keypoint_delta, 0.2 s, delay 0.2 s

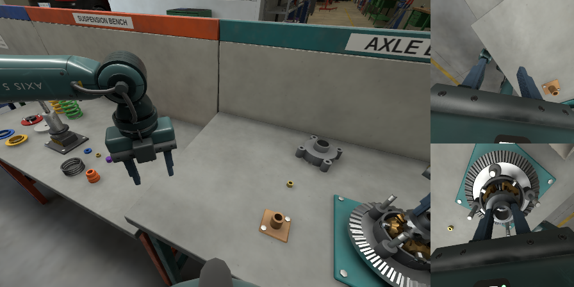R 403 329 177, 0 100 0, 34 0 -94, 34. L -132 310 271, 0 100 0, 93 0 36, 58. Base. Camera 474, 0 64 77, 100 0 0

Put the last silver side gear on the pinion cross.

R500516500511501469488501531 L500500500 B500500500
